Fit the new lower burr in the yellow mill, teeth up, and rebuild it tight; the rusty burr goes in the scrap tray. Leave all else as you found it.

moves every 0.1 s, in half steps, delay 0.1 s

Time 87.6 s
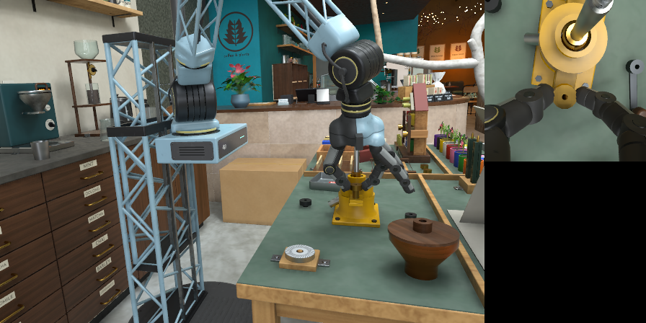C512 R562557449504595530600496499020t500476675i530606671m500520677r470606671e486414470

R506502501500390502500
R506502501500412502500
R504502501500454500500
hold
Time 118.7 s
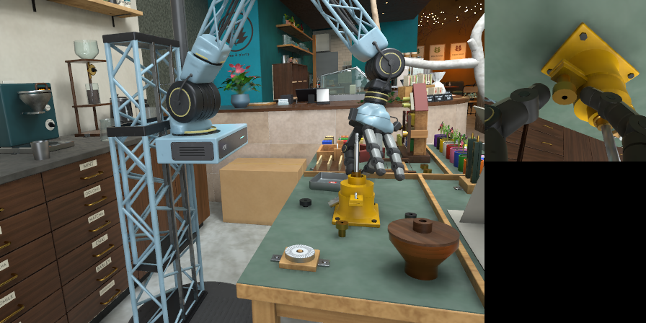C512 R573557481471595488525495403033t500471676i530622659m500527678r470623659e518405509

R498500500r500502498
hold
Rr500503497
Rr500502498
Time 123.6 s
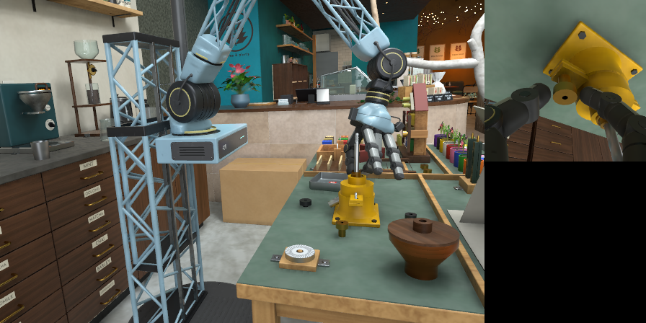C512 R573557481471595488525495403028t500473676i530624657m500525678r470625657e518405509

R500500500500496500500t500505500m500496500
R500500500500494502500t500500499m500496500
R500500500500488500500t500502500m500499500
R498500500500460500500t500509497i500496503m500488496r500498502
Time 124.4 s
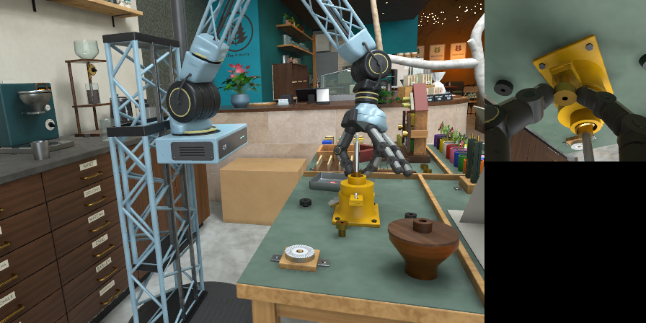C512 R572558482483595474576496435021t500476675i530617663m500521677r470618663e514402512

R494498501500394500500i500492505r500492506
R496498501500398500500i500492505
R496498499500402500500i500492505r500498501
R496498499502412500500i500492505
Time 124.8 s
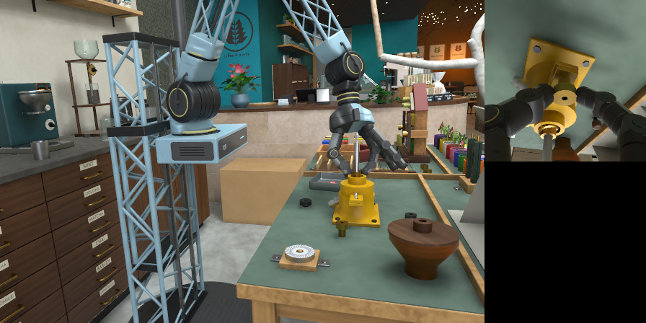C512 R572558482509595470599496516021t500476675i530607670m500520677r470608670e502396513

R496498499502426500500i500492505e457490480
R498498498500434500500i500491504r500497502
R498498498500444498500r500495503
R500498500500466498500
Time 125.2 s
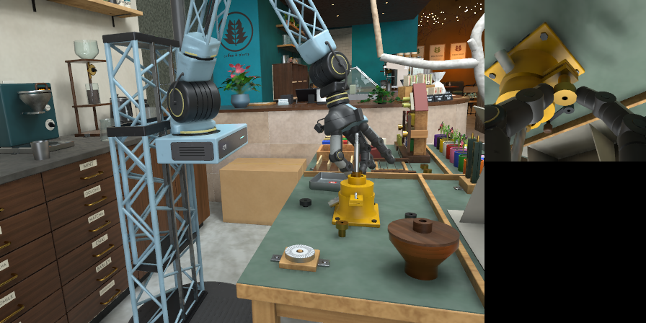C512 R571558482522595478578496562021t500476675i530596675m500520677r470606672e494395509

R500498500
hold
Ri500499501r500498501
Rt500514495m500481492
R500496500500504500500t500504499i500499500m500494498r500500499
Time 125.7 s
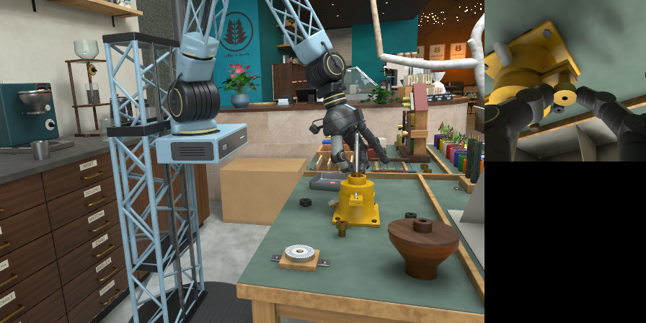C512 R571558482524595479575495566021t500476675i530595676m500520677r470602674e493395508

R500496500500510500500t500499500i500500499m500501500r500501499
R502498502500524500500i500501499
R502500502500542500500t500499500r500501500
R504502501500562500500t500499500m500500499e532506516
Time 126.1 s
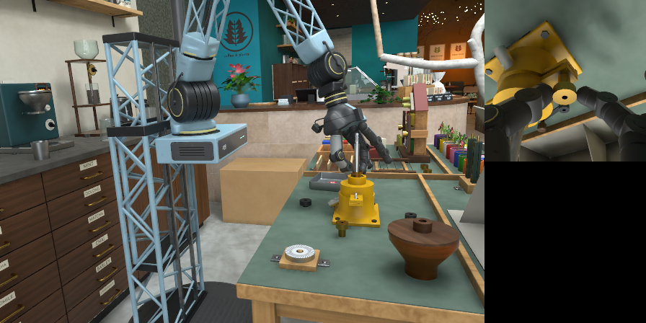C512 R572557482520595476585495552025t500474676i530595675m500523678r470603673e496395511

R504502501500578502500t500497500i500502499m500503500r500501500
R504500501500588502500t500496499m500504500
R505500503500596500500
R504500501500600500500t500499500i500510496r500507495
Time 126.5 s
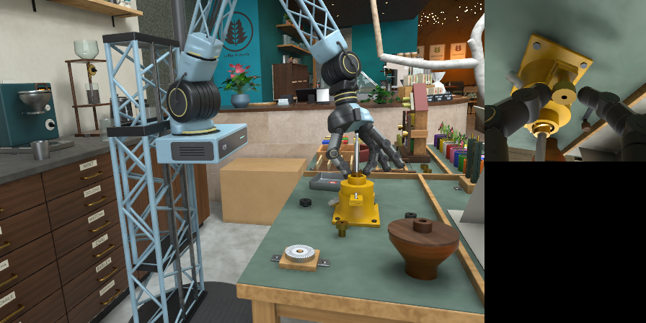C512 R572557482502595469600495492032t500471675i530596675m500526678r470604672e504397513

R504502497500600500500i500514493r500511492
R504502497500600502500i500519489m500501500r500516488e544526486
R504500497500598502500i500516489r500513490
R503500495500598500500i500513490r500510492
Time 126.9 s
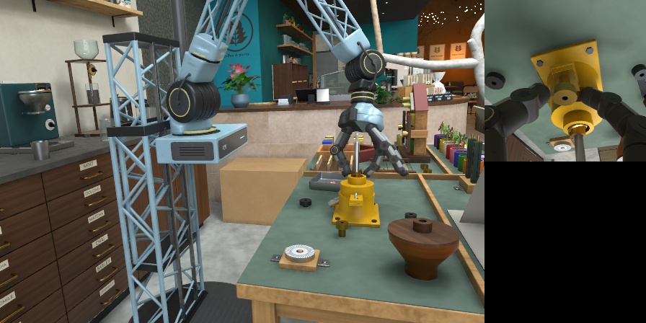C512 R572557481480595476568496427033t500471676i530616664m500527678r470619662e514402512

R503500495500598500500i500508493
R502500498500570500500i500505496
R500500498500530502500
Ri500501499r500501499
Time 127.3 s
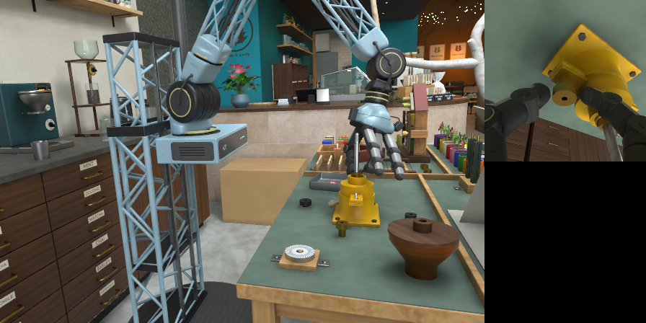C512 R573557481471595489524496403033t500471676i530625657m500527678r470624658e518406510

R500500500
hold
hold
R500500500500498500500t500502500m500499500
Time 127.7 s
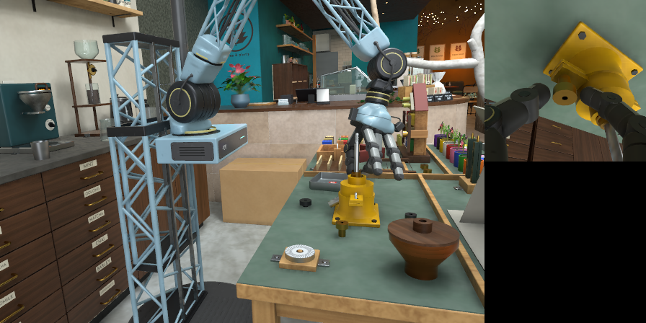C512 R573558481471595488524496403033t500471676i530624657m500527678r470624657e518406510

Rt500505500m500495500
R500500500500496500500m500492500
R500500500500494500500t500505500m500496500
R500500500500492500500t500499500m500496500
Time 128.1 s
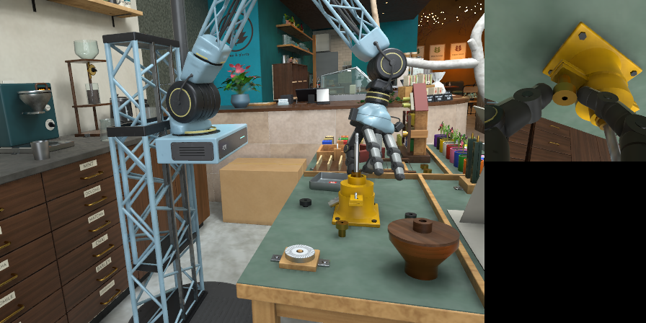C512 R573558481471595488526496404025t500474676i530624657m500522678r470624657e518406510

R498500500500484500500t500504499i500499501m500495498r500499501e492496497
R498500502500450500500t500511496i500495505m500484494r500494505
R497500505500414500500t500519493i500493506m500475489r500493506
R497498505500396498500t500519492i500492506m500474488r500492506
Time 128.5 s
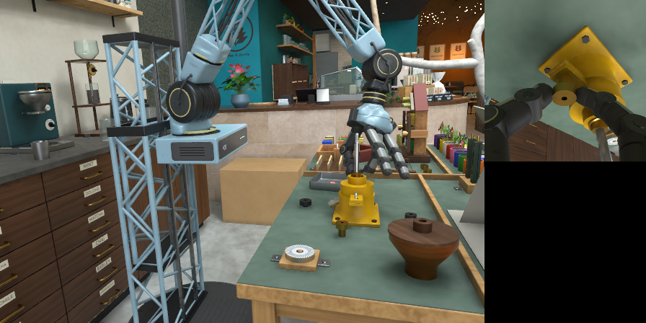C512 R573558481475595481551496414022t500475676i530622659m500520677r470621660e517405510

R497498505500394498500t500519493i500492506m500474489r500492506e455472512
R496498503500394500500i500492506r500492506
R496498501500396500500i500492505m500473489r500492505
R494498501500398500500i500492505r500492505
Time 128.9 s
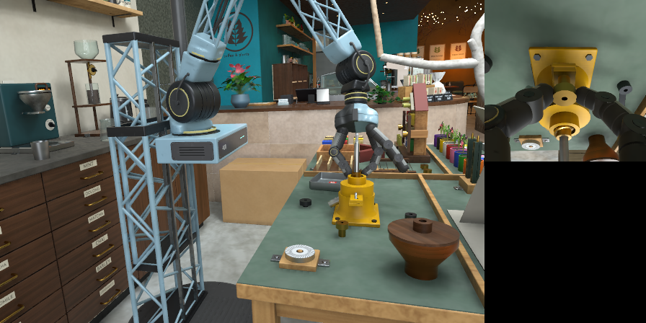C512 R572558482499595469599496485021t500476675i530611668m500520677r470611668e506398513

R494498501500402500500i500492505m500474489r500492505
R496498499500416500500i500492505r500492505
R496498499500430500500i500492505r500492505e459492478
R498498498502436500500i500494503r500493504
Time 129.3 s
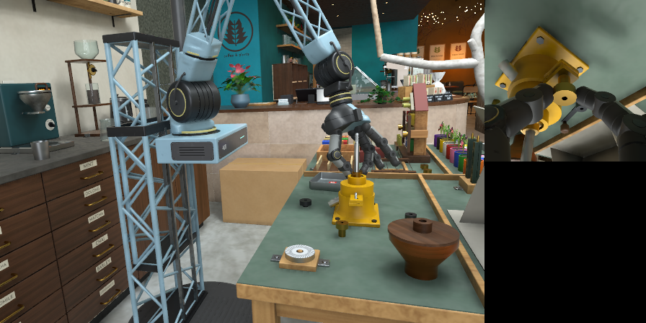C512 R572558482516595473591496542021t500476675i530602673m500520677r470602673e499395513

R498498498502450500500
R498498500500474498500
Ri500498501m500473488
hold
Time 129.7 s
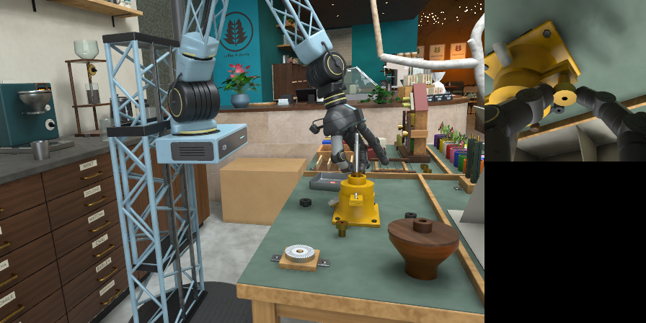C512 R571558482524595479575495566021t500476675i530597675m500520677r470597676e493395508

hold
R500496500500504502500t500510496m500485494
R500496500500508502500t500501500i500501499m500498500
R502498502500522500500t500499500m500501500
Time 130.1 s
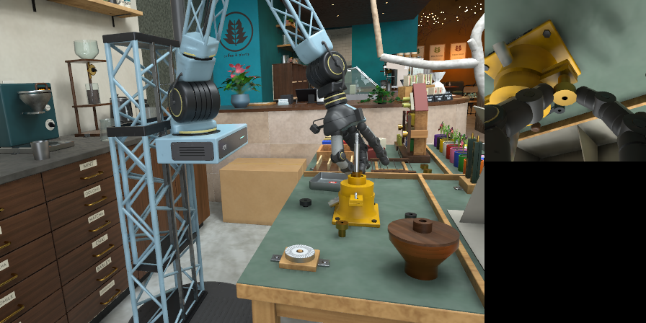C512 R571557482523595479576496565021t500476675i530596676m500521677r470597676e493395508

R502500502500540498500
R502502502500560500500t500499500i500501500
R502502502500576500500m500501500
R504500501500586500500t500497500m500503500
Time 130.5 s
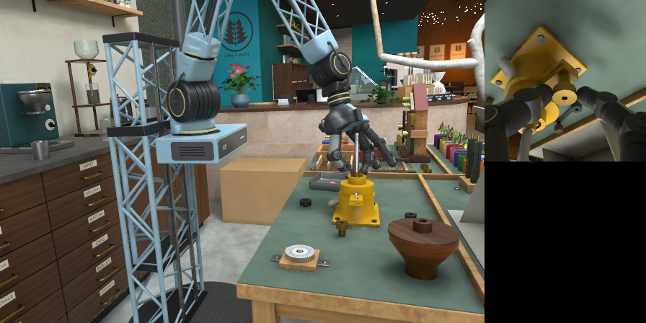C512 R572558482513595472596495528026t500474676i530598675m500523678r470597676e499396513

R506500501500594502500t500496499m500504499e547518504
R506500499500600502500m500503499
R506500497500600500500t500499500i500511494m500502500r500512493
R504500499498598500500i500516490r500517490e545524490
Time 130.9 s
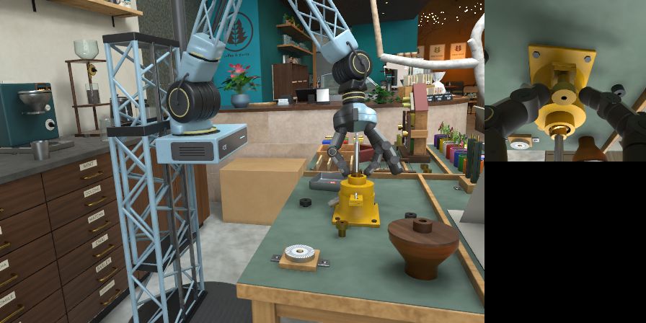C512 R572558482494595470594495466032t500470675i530598675m500526677r470597676e507398514

R504500497500598502500i500520487m500501501r500516490
R503502494500600502500i500515490r500515489
R501500496500600500500i500511491r500512491
R502500498500572500500i500506495r500509493
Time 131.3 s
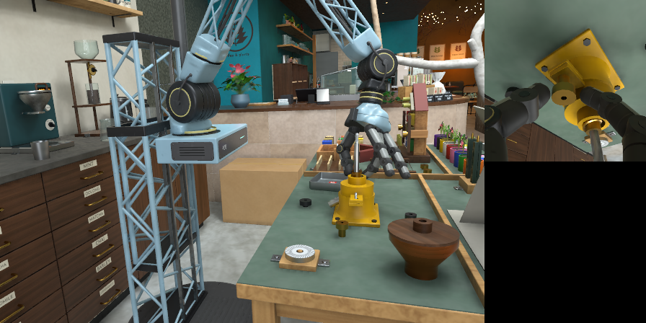C512 R573558481473595484538495408033t500471676i530620661m500527678r470619661e517405510

R500500498500532500500i500505496r500505496
Rr500502498
R500500500500500500500
hold
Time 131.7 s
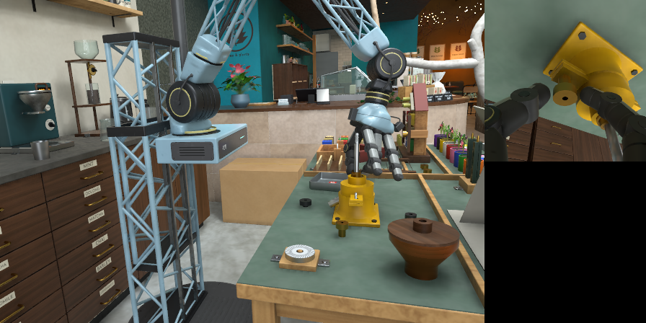C512 R573558481471595488524495403033t500471676i530623659m500527678r470624658e518405510

R500500498500498500500t500504500m500496500
Rt500505500m500495500
R498500500500496500500m500495500
R500500500500496500500t500501500m500495500
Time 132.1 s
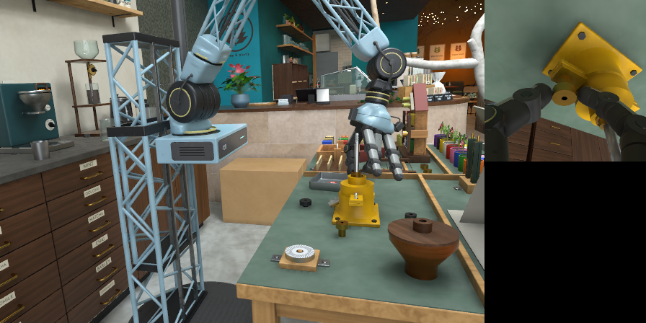C512 R573558481471595488526496403026t500474676i530623659m500523678r470622660e518405510

R500500500500494500500t500499500m500495500
R500500500500490500500t500507497i500500499m500489496r500501499
R498500502500464500500t500515495i500497503m500480492r500498502
R497500505500426500500t500521492i500493506m500473487r500494505e477484509
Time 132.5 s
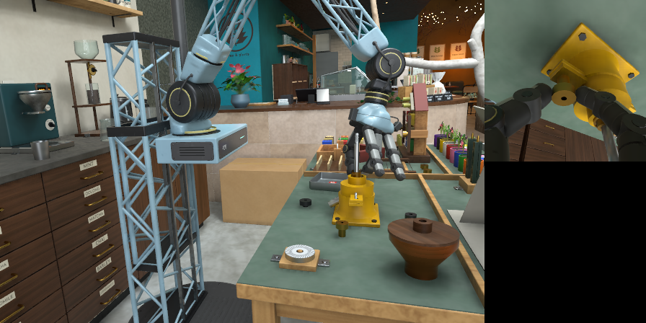C512 R573558481473595485538496407022t500475675i530620661m500520678r470620661e517405510

R497498505500402500500i500492506m500474488r500492506
R497498505500394500500t500519493i500492506m500473488r500491506
R497498505500394500500i500493505r500493505
R494498503500394500500i500493504r500492505e448474505
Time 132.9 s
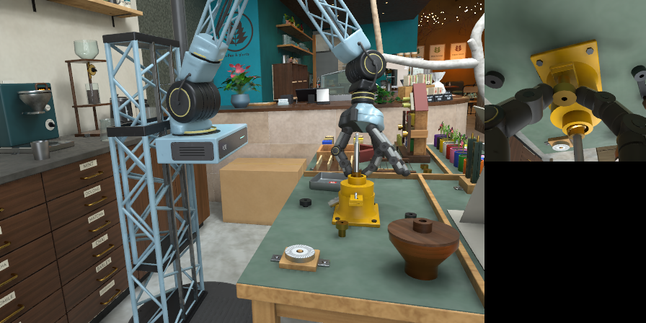C512 R572558482491595470591496459021t500476675i530611668m500520677r470611668e510400513

R494498501500396498500i500494504r500492505
R494498501500400498500i500495503
R496498501500410500500i500494503r500495503
R496498499500424500500i500496502r500496502
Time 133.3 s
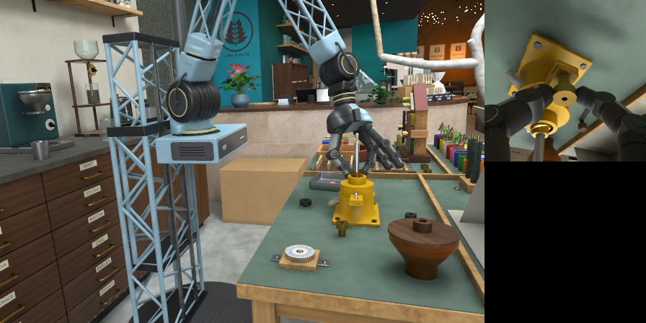C512 R572558482513595471595496530021t500476675i530604672m500520677r470603673e499396513

R496498499500434500500i500496502
R498498498500442500500i500496502r500497501
R498498498502464500500r500497501
hold
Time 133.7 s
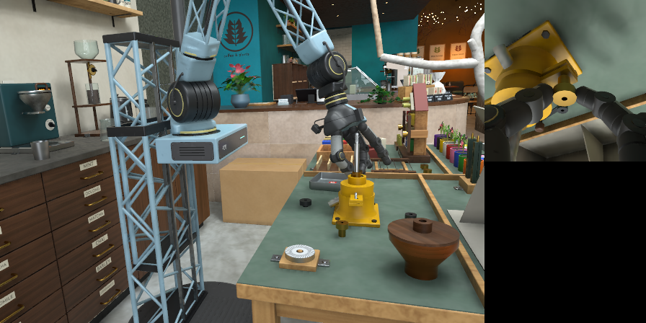C512 R571558482524595479575495566021t500476675i530599675m500520678r470599675e493395509

Ri500497501r500496501
hold
Rt500514495m500479491
R500498500500502500500t500505499i500501500m500493498r500502500
R500496500500508500500t500499500i500502499m500500501r500503499
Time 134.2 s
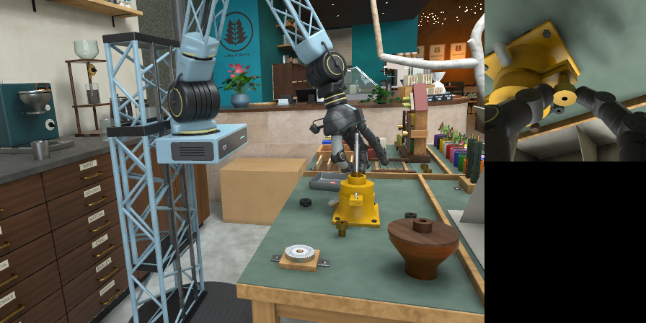C512 R571558482524595480575495566021t500476675i530596676m500520678r470595676e493395508

R502498500500522500500m500501500e512500511
R502502502500540500500t500499500
R505502503500560500500t500499500m500500499
R505500503498576500500t500497500m500502500e539508519
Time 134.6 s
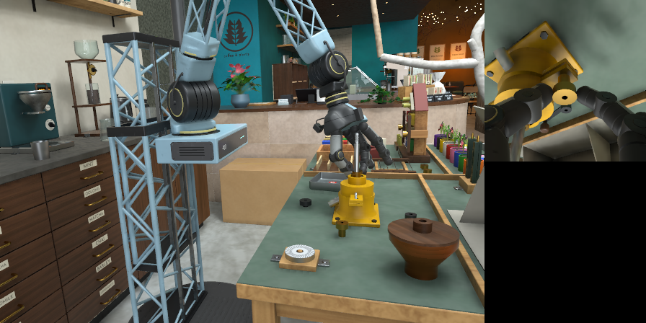C512 R572558482519595476588495548025t500474676i530598675m500523678r470597675e497395512

R504500501498586500500t500496499m500503499
R504502499500594502500t500496499
R506500499500598502500t500498500i500509495m500503500r500509495
R506500499500600500500t500500501i500516491r500516491
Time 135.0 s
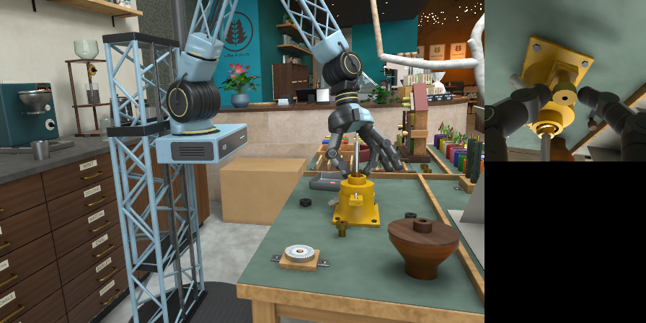C512 R572558482503595469600495494031t500471675i530598675m500525677r470597675e504397513

R504500499500600500500i500516490m500502501r500516490
R504500497500598500500i500516489r500515490
R503500495500598500500i500512491m500501500r500512491e536526481
R503500495500598502500i500509493r500509493
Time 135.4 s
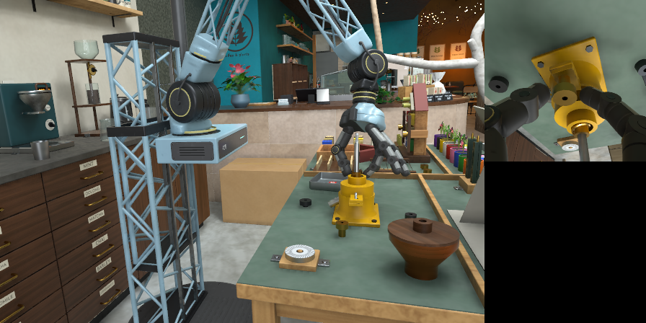C512 R573558481479595477562495422033t500471676i530618663m500527678r470617663e515403512

R501500496500574502500r500506495
R502500498500534500500i500502498
R498500500
hold
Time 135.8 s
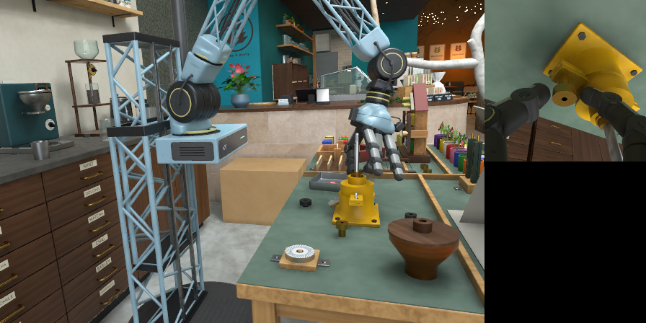C512 R573558481471595488524495403033t500471676i530624658m500527678r470624658e518406510

Ri500503498
hold
Rt500502500i500502498m500498500
R500500500500498500500t500505500m500495500
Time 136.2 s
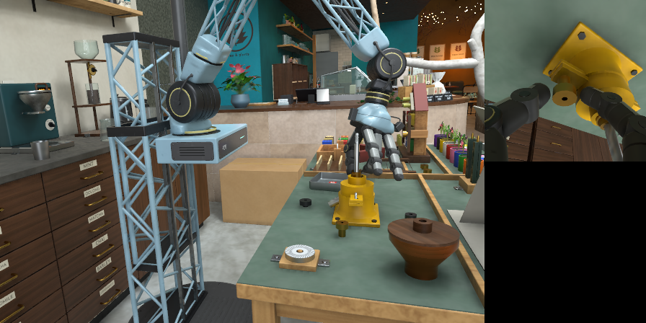C512 R573558481471595488524495403033t500471676i530624657m500527678r470624657e518405510

Rt500505500
R500500500500496500500t500505500m500495500
R500500500500494500500t500500499m500495500
R500500500500492500500t500502500m500499500
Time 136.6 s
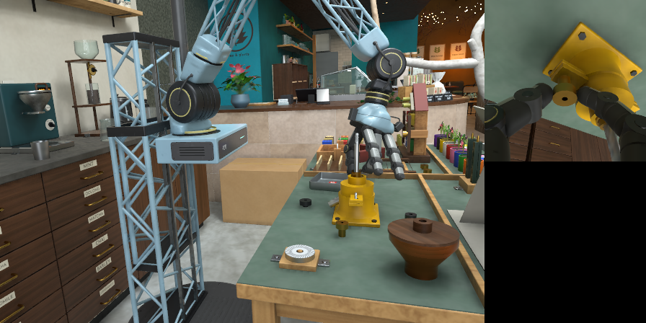C512 R573558481471595488526495403025t500474676i530625657m500523678r470624657e518405510

R500500500500482500500t500509497i500496503m500488496r500497503
R498500502500446500500t500517494i500493506m500478491r500493506
R497498505500412500500t500521492i500493506m500472487e471480512
R497498505500396500500i500492506m500474488r500492506
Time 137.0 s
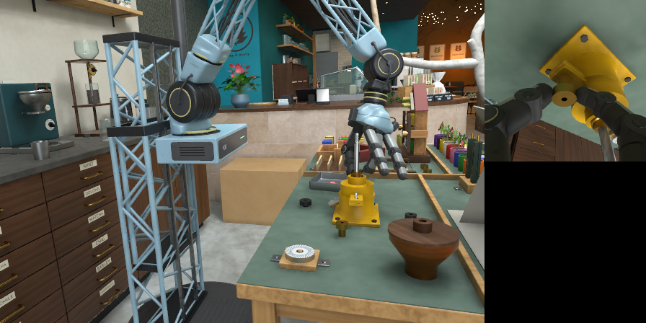C512 R573558481474595483544496410022t500475676i530621660m500521678r470622659e517404511

R496498503500394500500i500492506m500472488r500492506
R494498503500394500500i500492506m500473488r500492506
R494498501500394498500i500492505r500492505
R494498501500398498500i500492505r500492505e447478497
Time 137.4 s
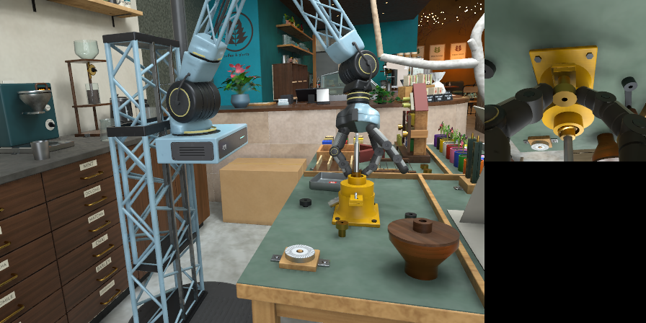C512 R572558482497595469597496477021t500476676i530611668m500521677r470611668e506398514

R496498499500404500500i500492505r500492505
R496498499500418500500i500492505r500492505
R498498498500430500500i500493504r500494503
R498498498500436500500
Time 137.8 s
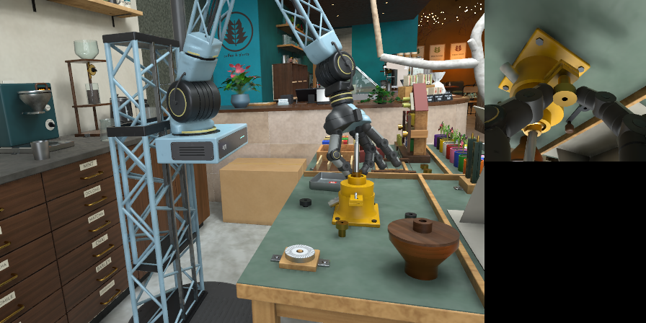C512 R572558482517595473590496543021t500476676i530602674m500521677r470602674e497395511

R498498498502452500500
R500498498502478500500i500498501r500497501
hold
Rr500496502
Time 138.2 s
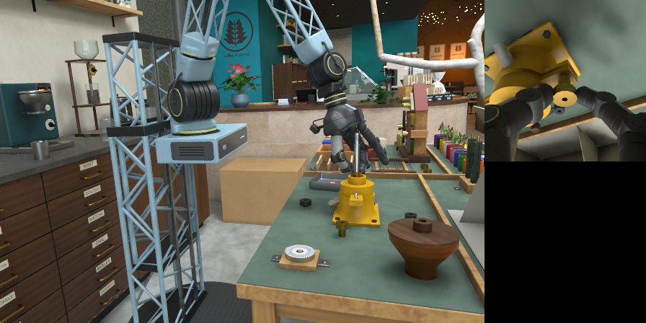C512 R571558482523595480575496566021t500476676i530598675m500521677r470598675e493395508

hold
R500498500t500510497m500486495r500499500
R500496500500504498500t500499500m500499500r500502499
R502496500500514498500m500501500r500502499
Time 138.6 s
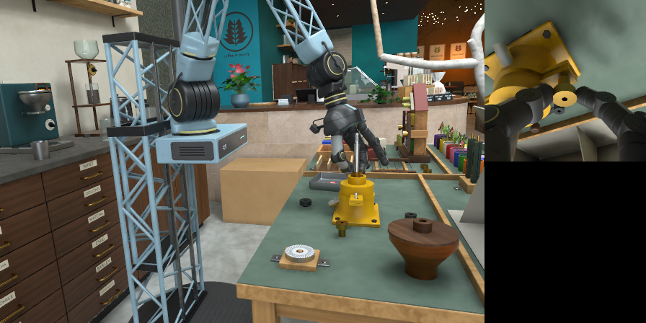C512 R571558482523595480575496566022t500476676i530597676m500521678r470595676e493395508

R502500500500530500500t500499500
R504502501500550502500t500499500e527504518
R504502501500568502500t500499500m500501500
R504500501498578500500t500496500m500504500
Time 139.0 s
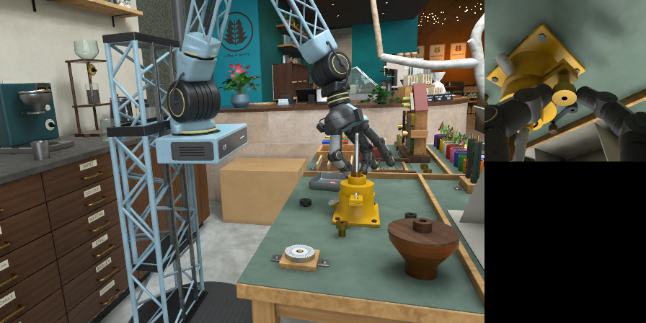C512 R572558482517595474590495542025t500474676i530597676m500522678r470597676e496395511

R504500501498588500500t500496500
R504500501500596500500e547518502
R504500499500600500500t500499500i500511493m500502500r500512494
R504500499500600502500i500516490r500518489
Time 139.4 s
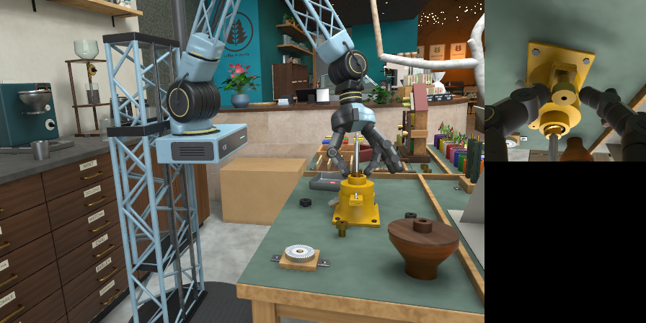C512 R572557482498595469597495477033t500470676i530598676m500526678r470597675e505398514

R506500499500598502500i500516490r500518489
R504502497500598500500i500517488r500515489
R501500496500598500500i500512491r500511491e533524479
R501500496500592500500i500509493r500508494
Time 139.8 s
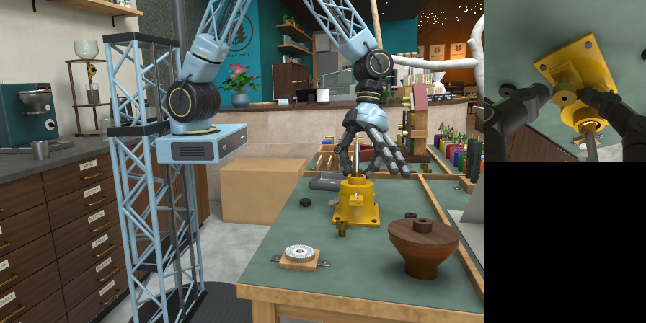C512 R572558482477595479556495417034t500470676i530618662m500527678r470618663e515402513

R501500496500558502500r500505496
Ri500502498
R500500500500502500500
hold
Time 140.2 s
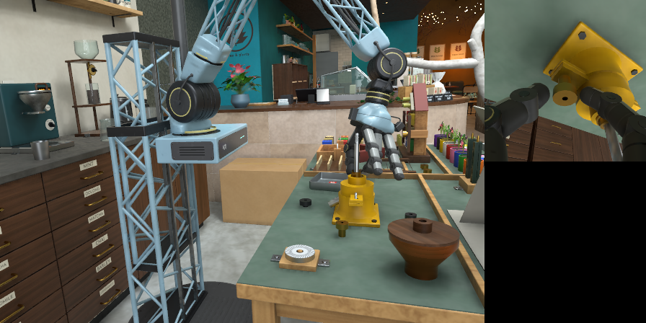C512 R573557481471595488524496403034t500470676i530624658m500527678r470625657e518405510

Rt500502500m500498500
R498500500500498500500t500505500m500495500
Rt500505500
R500500500500496500500t500505500m500495500
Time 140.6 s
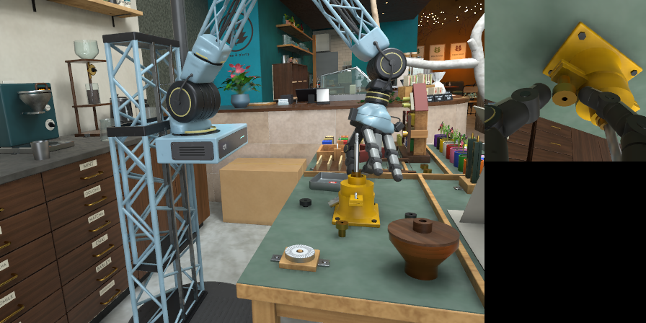C512 R573558481471595488525496403027t500473676i530621660m500523678r470625657e518405510

R500500500500494500500t500501500m500495500
R500498500500492500500t500503499m500496499
R500500500500484500500t500511496i500501499m500485494r500497503
R498500502500450500500t500518493i500497503m500475489r500493506
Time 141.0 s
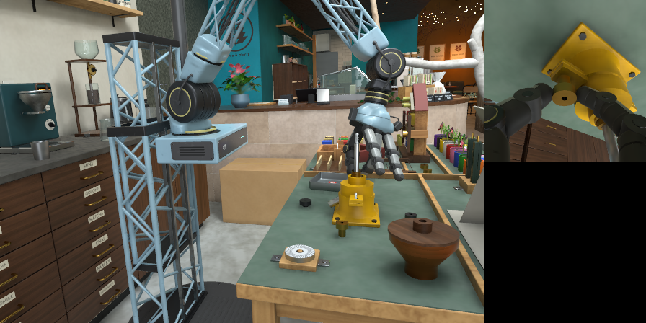C512 R573557481472595487530496405024t500474676i530621660m500522678r470625657e518405510

R497500505500414500500t500520492i500493505m500473487r500493506
R497498505500396500500i500492506m500473488r500492506e462476515
R497498505500394500500i500492506r500492506
R496498503500394498500i500492505r500492506
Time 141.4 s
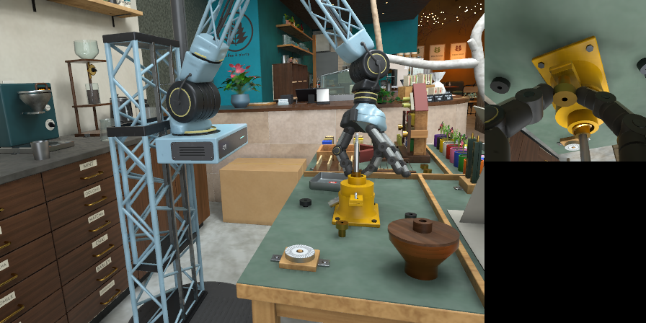C512 R572558481487595472585496448021t500476675i530612667m500520677r470615665e511401513

R496498503500394498500i500493504r500492505
R494498501500398500500r500492505e449478497
R496498501500404500500i500494503r500494504
R496498499500416500500i500493504r500493504
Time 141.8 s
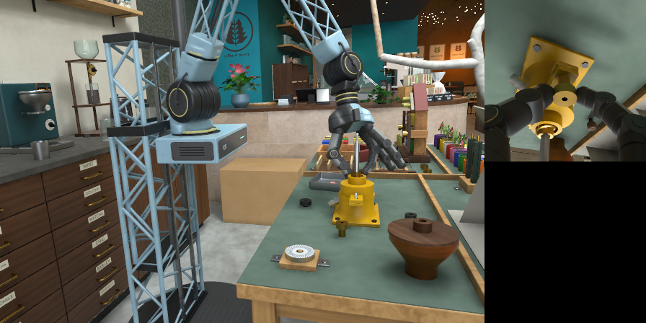C512 R572558482511595471598496521021t500476675i530605672m500520677r470606671e501396513

R496498499500428500500
R496498499500436500500i500494503r500497501
R498498498500450500500r500497501
R498498500500476500500
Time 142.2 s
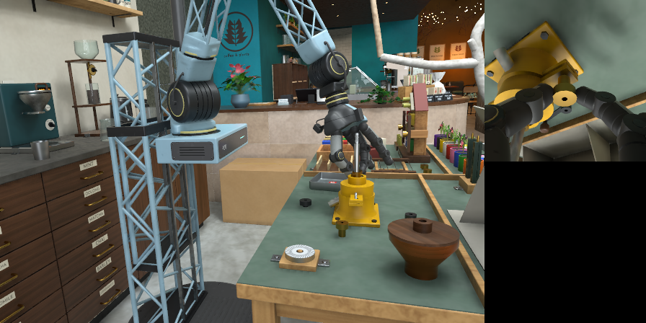C512 R572558482522595478579496561021t500476675i530598675m500520677r470600674e495395511

R500498500i500498501r500496502
R500498500500500500500i500498501r500496502
hold
hold
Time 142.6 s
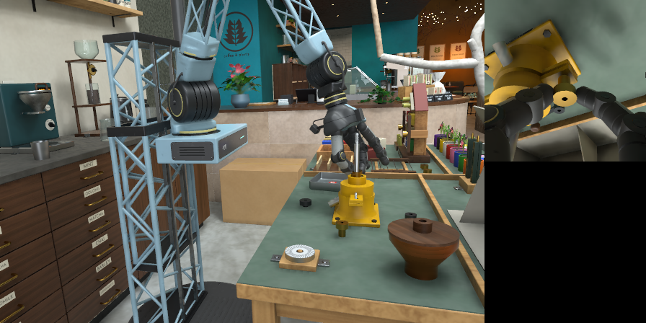C512 R571558482523595479575496566021t500476675i530595676m500520677r470596676e493395509

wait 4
R500496500500502500500t500510497m500484495
R500494500500506500500t500501500m500498500
R500496502500522500500t500499500m500501500
R502498502500540500500e518502516
